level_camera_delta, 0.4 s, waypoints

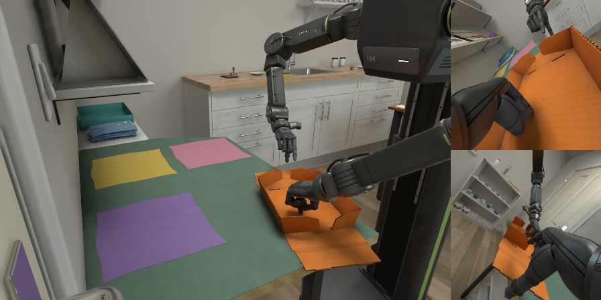R 218 386 887, 3 88 -47, 5 -47 -88, 60, tips 12 -11 103, 13 87 105, 5 36 63, -8 34 55, -18 32 50. L 186 423 634, -13 98 17, 60 21 -77, 0, tips 18 -37 67, 16 -33 101, 5 -36 62, -8 -33 56, -19 -33 51. Base. Camera 435, 0 37 93, 100 1 0

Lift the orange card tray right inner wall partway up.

R500507499500500500476t500518489i500486490m500501499r500500500l500500500 L501506499500500500500t500500500i500502499m500500500r500500500l500500500 B500500500
